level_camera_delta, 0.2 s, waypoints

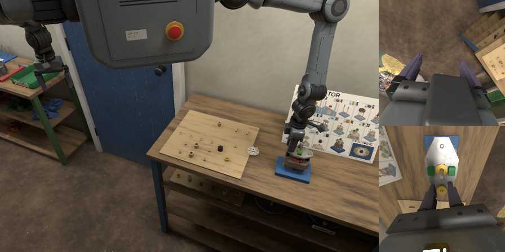R 429 845 831, -1 100 0, -18 0 -98, 29. L -564 611 971, 0 100 0, 98 0 22, 94. Base. Camera 995, -1 66 76, 100 1 0

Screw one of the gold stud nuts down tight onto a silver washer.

R500500500500442500500 L500500500
